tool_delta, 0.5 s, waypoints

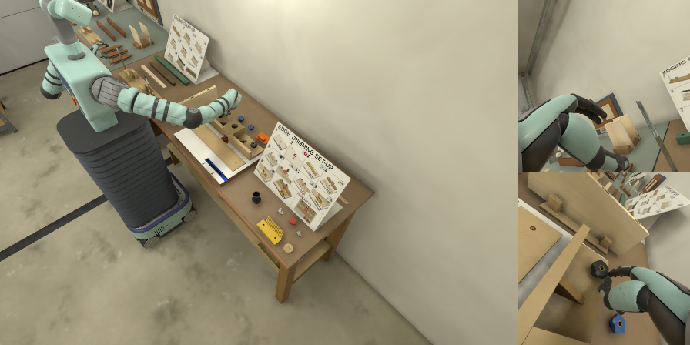R -170 1107 1220, 4 99 -13, -36 14 92, 0, tips 28 65 80, 22 105 96, 5 34 54. L -963 1010 1733, 50 61 61, 0 71 -71, 60, tips 12 -3 104, 18 -76 105, 4 -76 105. Base. Camera 1182, 0 80 61, 100 0 0

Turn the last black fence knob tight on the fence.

R529492502500500500500t500500500i499486507m500500500 L500501498500500500501t500500500i500500500m500499500 B500500500
